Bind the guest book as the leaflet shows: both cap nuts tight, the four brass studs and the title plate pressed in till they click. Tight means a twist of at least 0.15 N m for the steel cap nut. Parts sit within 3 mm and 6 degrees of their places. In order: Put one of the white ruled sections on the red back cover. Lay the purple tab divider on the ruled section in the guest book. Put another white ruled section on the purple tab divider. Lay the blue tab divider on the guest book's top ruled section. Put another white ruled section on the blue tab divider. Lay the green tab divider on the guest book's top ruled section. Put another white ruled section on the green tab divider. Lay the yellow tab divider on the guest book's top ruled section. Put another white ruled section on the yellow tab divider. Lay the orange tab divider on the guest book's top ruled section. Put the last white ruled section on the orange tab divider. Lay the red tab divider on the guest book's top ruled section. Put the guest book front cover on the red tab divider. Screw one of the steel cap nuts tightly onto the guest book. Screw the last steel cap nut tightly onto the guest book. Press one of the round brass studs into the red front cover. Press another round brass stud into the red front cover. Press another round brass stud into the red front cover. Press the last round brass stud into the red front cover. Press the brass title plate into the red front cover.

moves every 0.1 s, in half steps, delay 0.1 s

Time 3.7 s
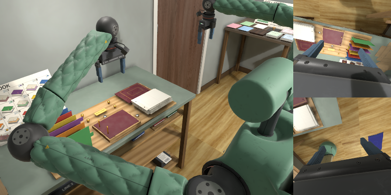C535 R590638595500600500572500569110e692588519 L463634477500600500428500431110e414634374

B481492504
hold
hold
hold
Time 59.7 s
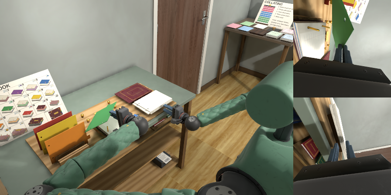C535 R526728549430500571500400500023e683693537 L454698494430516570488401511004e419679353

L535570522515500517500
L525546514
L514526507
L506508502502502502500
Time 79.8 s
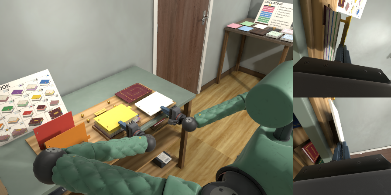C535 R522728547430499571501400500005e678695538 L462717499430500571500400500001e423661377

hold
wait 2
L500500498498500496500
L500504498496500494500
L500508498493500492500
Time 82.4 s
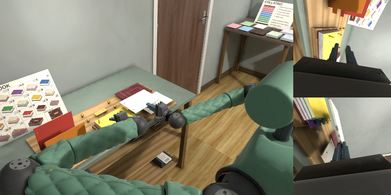C535 R498712532427500568500400500004e656697543 L454698478438546563468411533024e416641348

R414496411e375544490 L427478461470500470500e501464426
R416498415e379540484 L426494469470500472500
R418498417e380536480 L428496473472500472500
R425500421e388534475 L428498475470500470500
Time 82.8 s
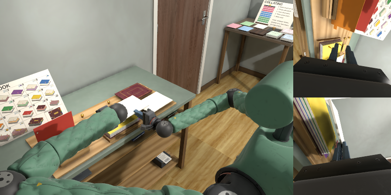C535 R480712515427500568500400500004e632705541 L439694470450570551451429550024e417632330

R435500432e404528474 L430496472470500470500
R453500451e430520478 L430494472470500472500
R472500468e457514485 L432494472470500472500
R489498487 L432494474470500472500
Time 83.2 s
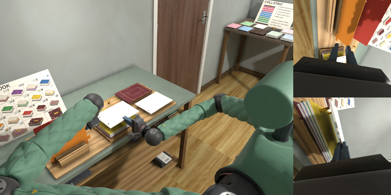C535 R467713503427500568500400500004e612711536 L423694465467588534439452563024e417628323

R500496496 L434494474470500472500
L432494472470500472500
L432492472472498472500
L438492474472498474500
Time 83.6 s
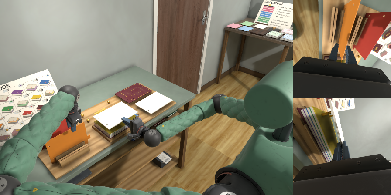C535 R466713502427500568500400500004e610711535 L409693459486598515432480570024e417628324

L449494479477500479500
L467494486485500487500
L484494493492500495500e500502528
Le501496522
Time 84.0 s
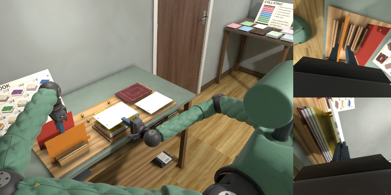C535 R466713502427500568500400500004e610711535 L399693455500600501430499571024e417629329

hold
hold
hold
hold
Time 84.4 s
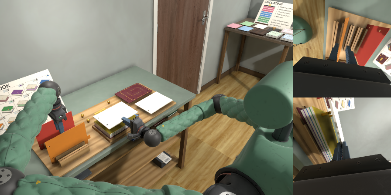C535 R466713501427500568500400500004e610712536 L399693455500600500430500571024e417628330

hold
hold
R506498500 L506496502
R506498502
hold
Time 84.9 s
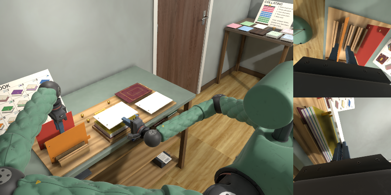C535 R467713502427500568500400500004e610712536 L399693456500600500430500571024e417628330

L504496500
hold
L504500500
R502496500 L502524500
R502498500500500502500 L502550500
R500502500 L502548500
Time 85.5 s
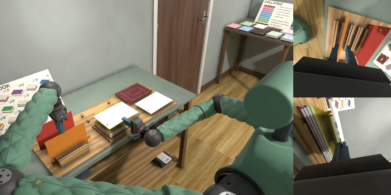C535 R467713502427500568500400500004e611712536 L399694456500600500430500571024e417629330

R500508502 L502526500
R502510502 L504506500
R504510500
hold
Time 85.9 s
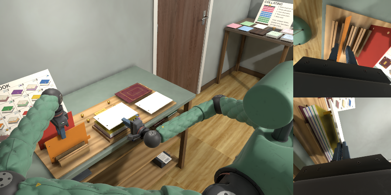C535 R466715502427500568500400500004e611713535 L399702456500600500430500571024e417632330

R502500500
L502496500500500500476
hold
hold
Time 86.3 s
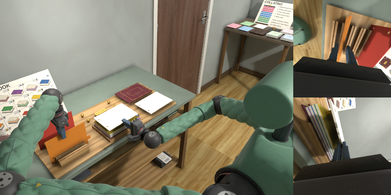C535 R466716502427500568500400500004e611713535 L399702456500600500430500571020e417632330

hold
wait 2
R504500500498500498500 L502480500
R504502500496500496500 L502460500e503486512
R504504500491500493500 L504426500e505474514
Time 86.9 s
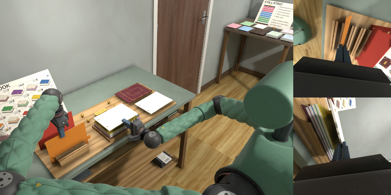C535 R466717502427501568500400500004e611713535 L399701456500600500430500571001e417632330

R502504500491500493500 L504400500e507466514
R502502500 L504384500e507466516
R502500498498500498514 L504382500e509462515
R502498500500500498505 L506386502502500502500e509464515
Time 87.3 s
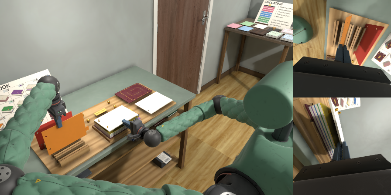C535 R467718502427507568495400505004e611713535 L399684456500600500430500571001e418625330

R502496500500500500500 L510404505504500504500e509468513
L523438515513500511500
R504498500 L536470526519500519500
R514496499 L546500531524500525500
